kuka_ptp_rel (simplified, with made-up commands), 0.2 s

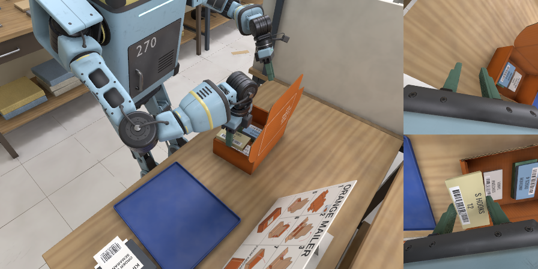R joints 72 15 -68 91 60 -102 67, 453 -45 916, -1 0 -100, 0 100 0, 57. L joints 13 61 -11 128 50 -70 -121, 408 336 930, 49 -17 -86, 24 -92 32, 36. Torso joints 496. Base. Camera 720 -615 1582, -40 56 -73, 82 58 0

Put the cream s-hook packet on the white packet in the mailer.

R: PTP_REL {A1 0.28, A2 -6.96, A3 -1.05, A4 -8.25, A5 -2.28, A6 2.06, A7 0.86}
R: GRIP(51.8)
L: PTP_REL {A1 0.08, A2 -0.04, A3 -0.06, A4 0.04, A5 -0.06, A6 -0.09, A7 0.05}
